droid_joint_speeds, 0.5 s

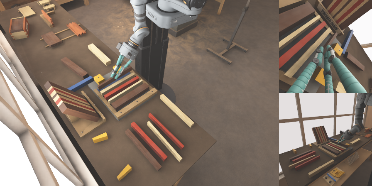R joints -11 114 63 122 -5 -56 103, 184 -453 77, 11 -69 -72, 12 -71 70, 15. Torso joints 926. Base. Camera 916 -710 863, -54 32 -78, 51 86 0

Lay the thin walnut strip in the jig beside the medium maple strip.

[0.01, -0.02, 0.10, -0.08, 0.02, -0.03, 0.00, 0.91, 0.000, 0.000, 0.000, 0.000]
